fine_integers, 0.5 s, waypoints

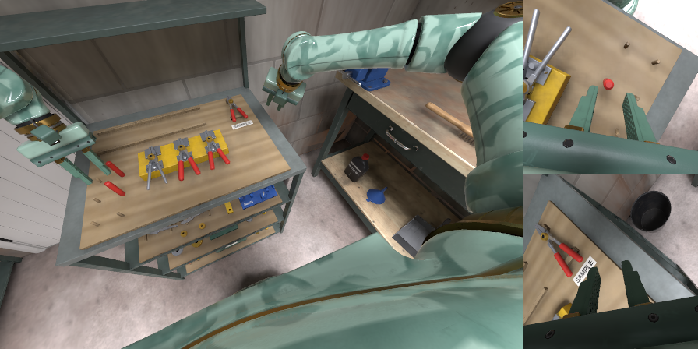R 630 -254 125, 50 3 -87, -52 -79 -33, 29. L 547 286 103, -32 -11 -94, -33 95 0, 34. Base. Camera 157 -25 482, 52 -20 -83, -36 -93 0
62969,-25430,12540,-27117,9079,-7081,2890,54715,28632,10299,4610,-27616,830,3366,0,0,0

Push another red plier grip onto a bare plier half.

62956,-25444,12544,-27116,9082,-7080,2890,53246,27606,6255,4597,-27711,851,3366,17,-2,0
